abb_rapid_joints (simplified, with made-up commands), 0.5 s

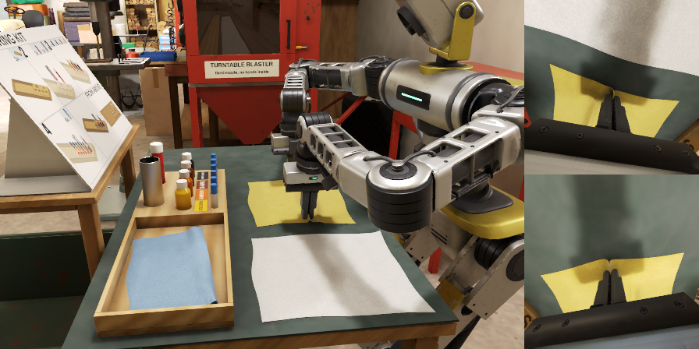R joints 78 69 -88 138 -98 82 -13, 298 -214 16, 1 9 -100, -99 15 0, 2. L joints 77 21 -85 114 -100 85 -7, 334 -15 18, -2 -18 -98, 99 -15 0, 3. Torso joints 313. Base. Camera 649 778 453, -24 -90 -37, -96 26 -1
T_ROB_R: MoveAbsJ [78.3,69.1,-88.0,137.6,-98.1,82.2,-12.7], v10, fine, tool0;
T_ROB_R: g_MoveTo 2.1;
T_ROB_L: MoveAbsJ [76.7,20.9,-85.2,113.7,-100.3,84.6,-7.0], v10, fine, tool0;
T_ROB_L: g_MoveTo 2.8;
Set_torso [313.1];
Set_base [0.0,0.0,0.0];

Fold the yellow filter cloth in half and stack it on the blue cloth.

T_ROB_R: MoveAbsJ [81.9,69.5,-84.4,138.3,-92.2,85.9,-12.1], v80, fine, tool0;
T_ROB_R: g_MoveTo 0.0;
T_ROB_L: MoveAbsJ [79.8,20.3,-82.4,114.0,-96.1,87.7,-6.1], v80, fine, tool0;
T_ROB_L: g_MoveTo 4.6;
